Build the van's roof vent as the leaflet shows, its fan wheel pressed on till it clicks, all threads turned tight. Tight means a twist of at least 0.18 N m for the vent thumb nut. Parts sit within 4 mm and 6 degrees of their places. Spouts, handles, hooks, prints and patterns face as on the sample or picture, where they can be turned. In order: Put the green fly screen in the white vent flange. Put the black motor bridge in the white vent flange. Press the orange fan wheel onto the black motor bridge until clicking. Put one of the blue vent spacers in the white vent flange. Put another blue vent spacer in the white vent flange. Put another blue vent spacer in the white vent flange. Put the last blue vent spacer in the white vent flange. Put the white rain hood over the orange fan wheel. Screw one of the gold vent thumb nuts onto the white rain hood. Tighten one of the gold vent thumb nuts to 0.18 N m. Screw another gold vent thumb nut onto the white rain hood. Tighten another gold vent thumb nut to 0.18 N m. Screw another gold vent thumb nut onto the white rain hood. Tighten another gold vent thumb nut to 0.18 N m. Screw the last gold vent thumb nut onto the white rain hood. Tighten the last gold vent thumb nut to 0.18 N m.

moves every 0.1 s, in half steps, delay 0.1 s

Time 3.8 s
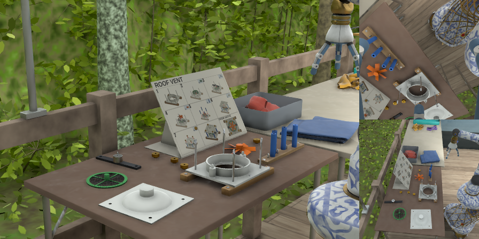C516 R629582674500600500469500405142t500418647i571541647m429541647e669535605

hold
R500494500
R500482500e500484500
R500468500e500466500
R500456500e500456500
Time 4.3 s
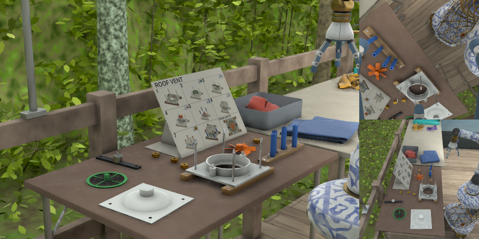C516 R629579674500600500469500405142t500418647i571541647m429541647e669534605

R500446500e496456502
R500450500e498458501
R500458500e500460500
R500464500e500460500
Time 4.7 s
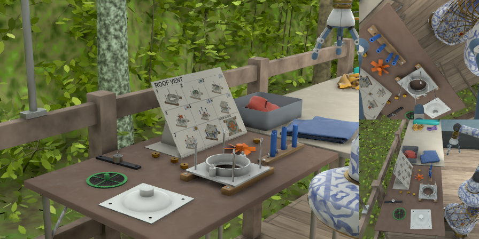C516 R629568674500600500469500405142t500418647i571541647m429541647e669525605

R500464500e500460500
R500460500e500458500
R500466500e503460501
R500480500e504470500
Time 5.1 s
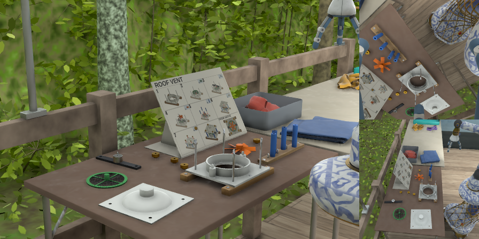C516 R629560674500600500469500405142t500418647i571541647m429541647e669515605

hold
hold
hold
hold
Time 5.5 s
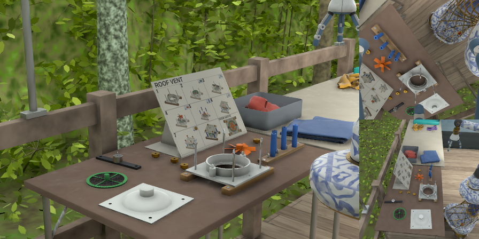C516 R630558674500600500469500405142t500418647i571541647m429541647e669512605

hold
B502501500
B507503500
B514505500
B522508500
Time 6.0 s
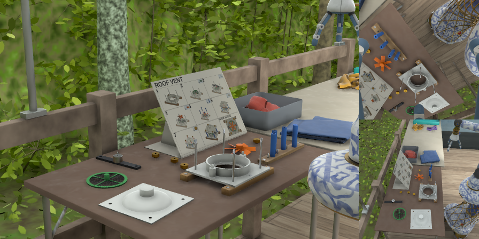C516 R628558674500600500469500405142t500418647i571541647m429541647e668512605

B529511500
B535513500
B539514500
B543516500
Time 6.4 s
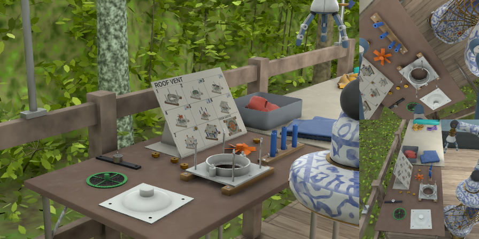C516 R613558673500600500469500405142t500418647i571541647m429541647e655512605

B546517500
B548518500
B549518500
B548518500
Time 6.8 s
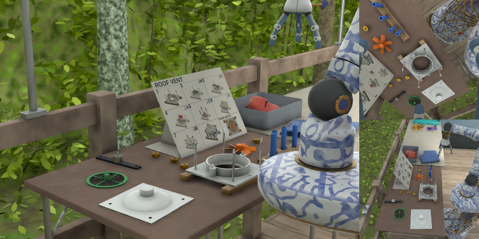C516 R591558672500600500469500405142t500418647i571541647m429541647e634512604

B546517500
B543516500
B539515499
B534513499
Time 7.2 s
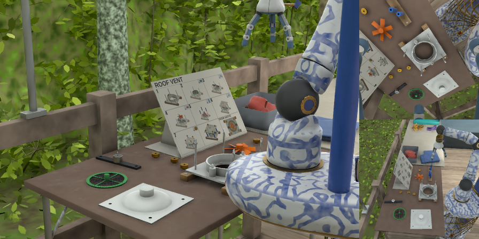C516 R570558671500600500469500405142t500418647i571541647m429541647e612512603

B528510500
R500500500 B521507501
B514505500
hold
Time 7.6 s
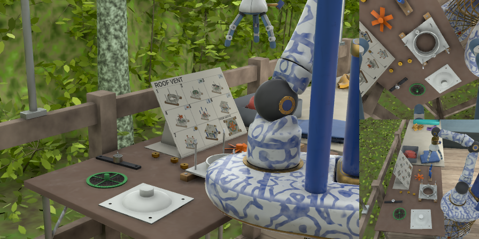C516 R558558671500600500469500405142t500418647i571541647m429541647e599512602

hold
hold
hold
hold
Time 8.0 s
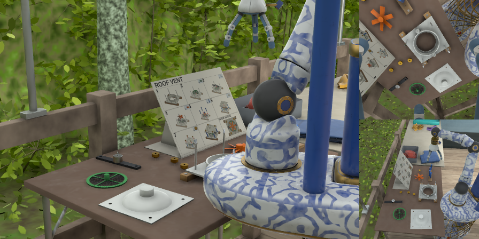C516 R558558671500600500469500405142t500418647i571541647m429541647e597512602

hold
hold
hold
R483514497500504500500t500502500i499499500m501499500
R463528493500506500500t500507500i494497500m506497500
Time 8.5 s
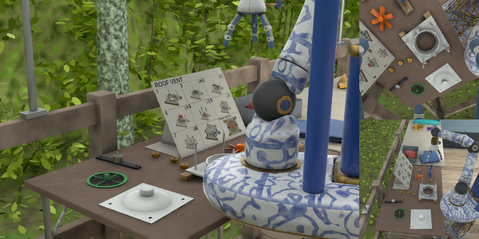C516 R557559671500600500468500405142t500418647i571541647m429541647e597512602

R441544488500510500500t500512500i490494500m510494500
R424556485500514500500t500511500i490495500m510495500
R417562484500516500500t500509500i491495500m509495500
R415564485501516502500t500506500i491495500m509495500
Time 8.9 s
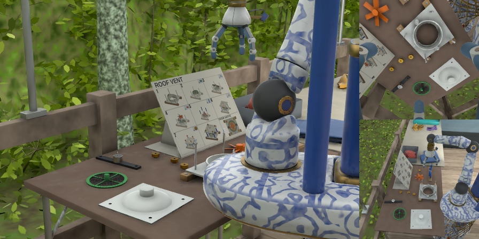C516 R543569668500600500460500408123t500431647i560535647m440535647e593510603

R414566483501516502500t500505500i491494500m509494500
R415564485501516502500t500505500i491495500m509495500
R415564485501516502500t500506500i491495500m509495500
R414564483501516502500t500507500i491495500m509495500
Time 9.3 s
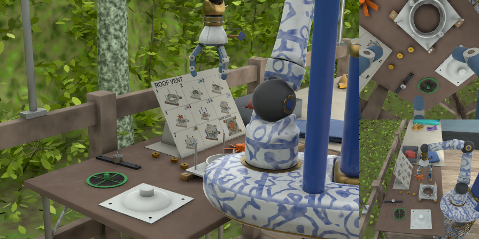C516 R525584665500600499449500414102t500438647i550529647m450529647e583508608

R413564484501516502500t500508500i491494500m509494500
R413564486501516502500t500508500i490494500m510494500
R415564485501516502500t500508500i490494500m510494500
R414564483501516502500t500508500i489494500m511494500
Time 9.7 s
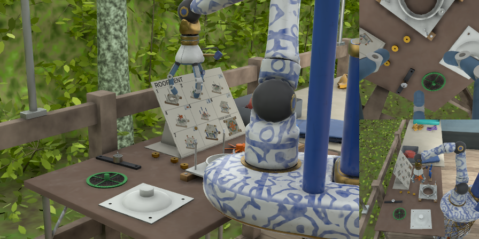C516 R506598662500600499439500421079t500447647i539522647m461522647e572510618

R413564484501516502500t500509500i489494500m511494500
R413564486501516502500t500512499i489494499m511494499
R415564485503516501500t500512499i489493499m511493499
R414566483503514501500t500512500i495497500m505497500e423536534
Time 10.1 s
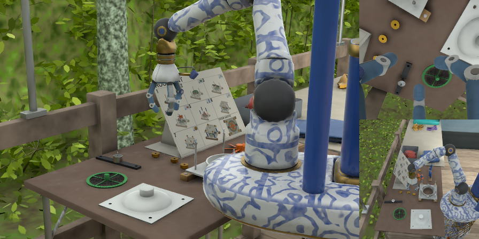C516 R488612658500600499430500429052t500459647i526515647m474515647e559517630

R413566484501514502500t500512500i496498500m504498500e420540532
R415564485501516502500t500511500i497498500m503498500e422546526
R413564486501516502500t500503499i494497498m506497498e421554525
R415564485501516502500t500512495i481489491m519489491e427564528
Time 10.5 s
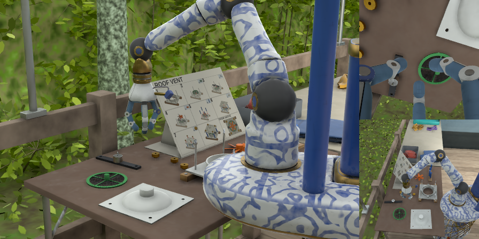C516 R469627655501600499422500437034t500474646i521512647m479512647e541526637

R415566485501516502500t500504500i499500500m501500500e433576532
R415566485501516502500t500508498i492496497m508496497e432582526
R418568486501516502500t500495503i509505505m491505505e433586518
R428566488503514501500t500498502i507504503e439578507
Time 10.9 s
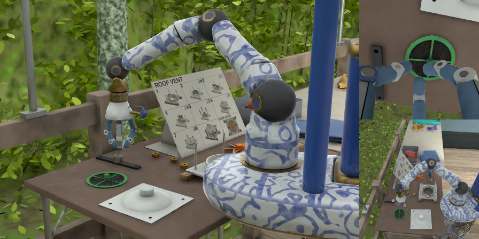C516 R451641652501600499415500447016t500481644i512507644m488507644e525543643

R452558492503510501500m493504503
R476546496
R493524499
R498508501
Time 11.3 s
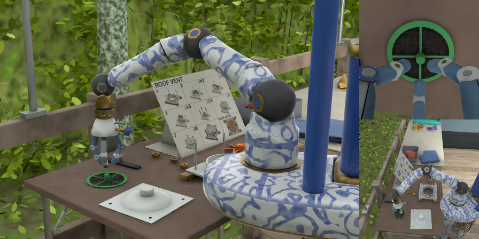C516 R442653650501600500412501452029t500478647i519511647m481511647e515556644

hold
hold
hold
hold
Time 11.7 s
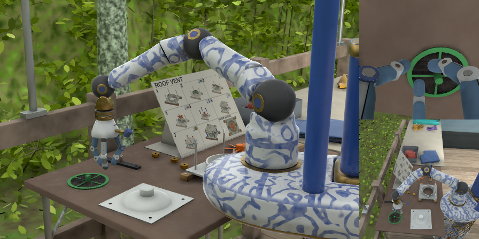C516 R441653650501600500412501452029t500478647i520511647m481511647e515556644

hold
R486488498
R471480494
R458482491
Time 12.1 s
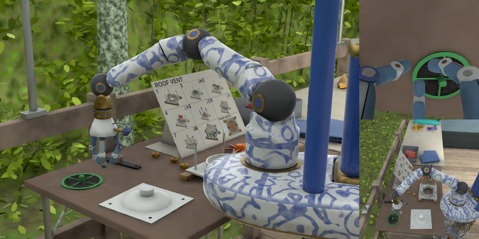C516 R439652650500600500412500452029t500478647i520511647m481511647e514556644

R449490491500502500500
R449506491
R455524490
R470540492
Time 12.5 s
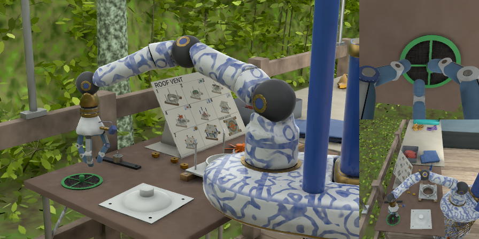C516 R429651648501600500412501453029t500478647i520511647m481511647e506561639

R482548495
R493544499
R498536501
R500520500
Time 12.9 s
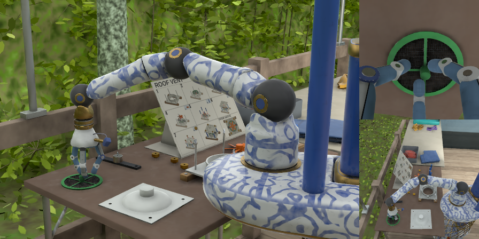C516 R426661647501600500412501453029t500478647i520511647m481511647e501570637

R500508500
hold
hold
R500476500
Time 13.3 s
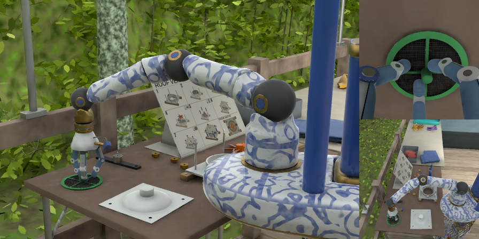C516 R425663647500600500412500453029t500478647i520511647m481511647e500571637

R499456498
R492448497
R484458494
R482496495500498500500
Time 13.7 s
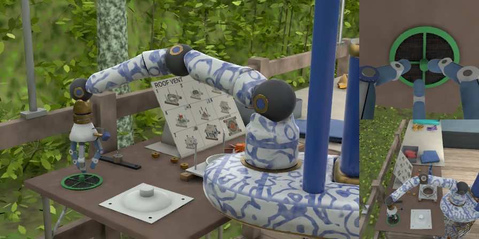C516 R424654647500600500412500453029t500478647i520511647m481511647e501567636

R485536496
R490552498
R497546499
R502526499
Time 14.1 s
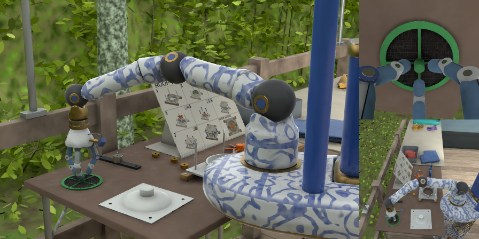C516 R422661646501600500412501452029t500478647i520511647m481511647e498572634

R500508500
R500500500
hold
Rt500503500i497498500m503498500
Rt500506500i496497500m504497500
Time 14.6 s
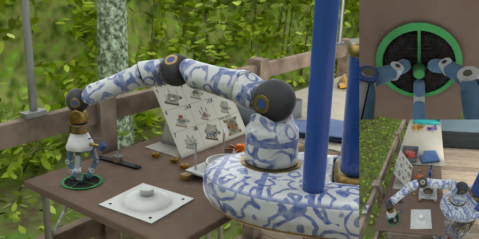C516 R422663646500600500412500452029t500478647i520511647m481511647e497574634

Ri495497500m505497500
Rt500506500i495497500m505497500
Rt500505500i495497500m505497500
Rt500505500i495497500m505497500
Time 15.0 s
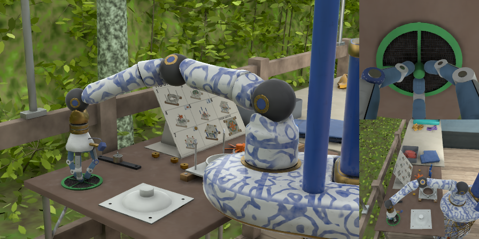C516 R422663646500600500412500452016t500484647i514508647m486508647e497574634

Rt500502499i498499499m502499499
Rt500513493i484491490m517491490
Rt500525484i470483476m530483475
Rt500532477i463479464m538478463
R500496500t500530478i463479465m537479464
R500478500t500529479m536479466
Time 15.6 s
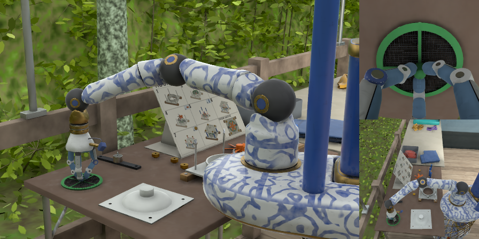C516 R422663646500600500412500452010t500488646i512507646m488506646e497574634

R504456500
R519442502i464479466e522448509
R537438504500502500500
R563442507500504500500
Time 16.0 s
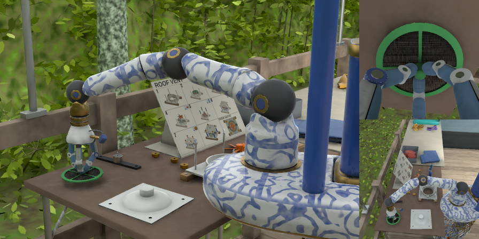C516 R423655646500600500412500452010t500489645i512507646m488506646e500568635

R587448510497504499500
R598454511497504499500
R601460512499504498500
R600462510499504498500
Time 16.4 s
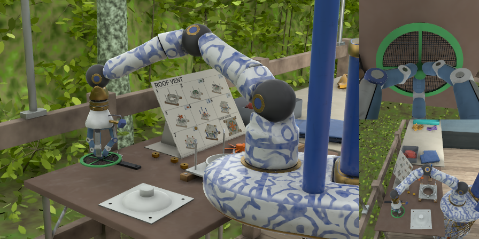C516 R440644648499600500411500455010t500489645i512507646m488506646e516551642

R600460510499506498500
R602460509e585438497
R600462510499504498500e583442489
R601462512499504498500e585446484
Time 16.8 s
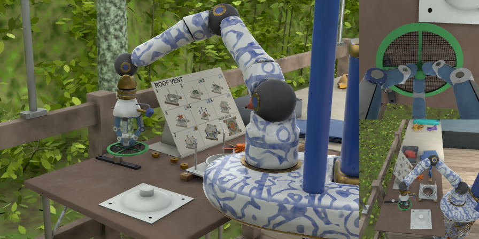C516 R462635650499600501409500458010t500489645i512507646m488506646e535537644

R601462512497504499500e585450479
R603464511497506499500e585454473
R603466511499506498500t500528480i463480466m537480465
R603476511499504498500
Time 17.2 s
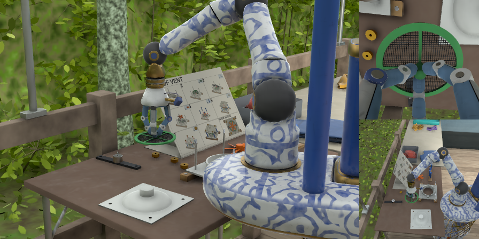C516 R484627652499600501408499461010t500489645i512507646m488506646e554525639

R605486512498504496500
R607492511499504498500
R605498512499504498500
R607500511499506498500
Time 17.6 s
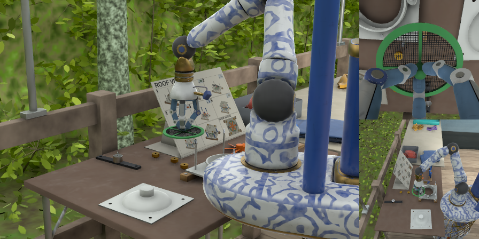C516 R507623654500600501407500464010t500489645i512507646m489507646e572518630

R605504512499506498500
R602520509499504498500
R590542508499504498500
R566566508
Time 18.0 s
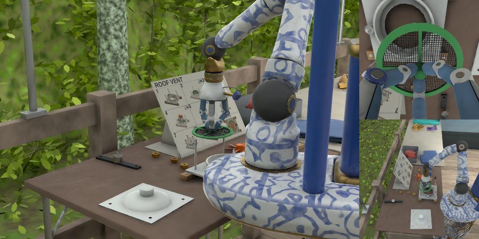C516 R530625656500600500405500468010t500489645i512507646m489507646e586516621

R543582506
R521572503
R509550500
R502526499e487506515
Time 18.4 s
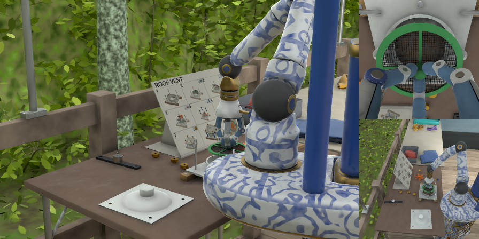C516 R540641657500600500405500469010t500489645i512507646m489507646e590522627

hold
hold
R500500500500502500500
R500500500
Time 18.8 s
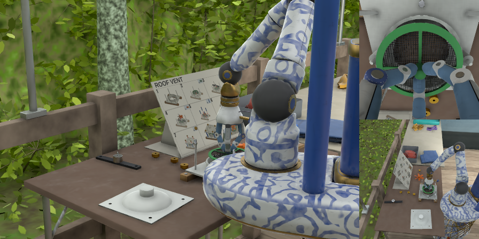C516 R541644657501600500405501469010t500489645i512507646m489507646e589523629

R500502500
R499510498499500503500
R500520496499500507500
R501530497
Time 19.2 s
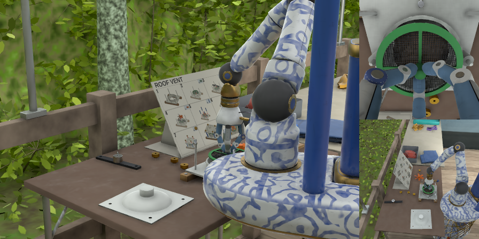C516 R541645657500600500405500470010t500489645i512507646m489507646e589523630

R500538500t500527481i462481465
R498538501
R500532500
R502522499
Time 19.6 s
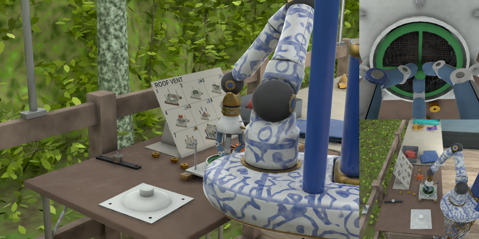C516 R540653657497600499405497470010t500489645i512507646m488507646e589528634

R500514500
R500506500
hold
hold
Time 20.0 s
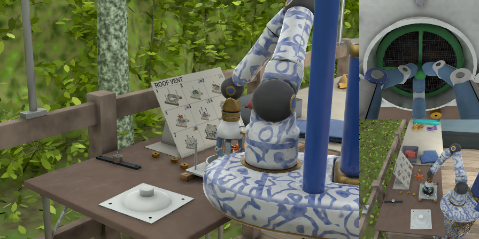C516 R541657657497600499405497470010t500489645i512507646m488507646e588530637

Rm538481464
Rt500521487i470484476m531485476
Rt500508497i488494494m512494494
R498498501t500499500i500500501m499500500
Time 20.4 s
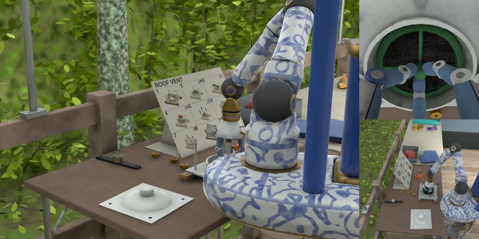C516 R541656657497600500405497470010t500489645i512507646m488507646e588530637

Rt500499500i501501500
R500494500t500499499i501501499m499500499
R500476500t500498499i501501499m499501499
R498456501t500494500i504502500m496503500
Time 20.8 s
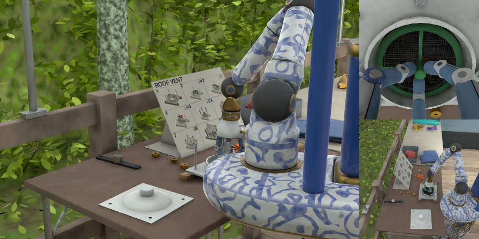C516 R541655657497600499405497470015t500486646i514509646m486508646e588529636

R486438513500504500500t500487500i511506500m489507500
R472426529500508500500t500485501i512507500m488507500
R455426541498510501500i509505500m491505500
R440430546498514501500
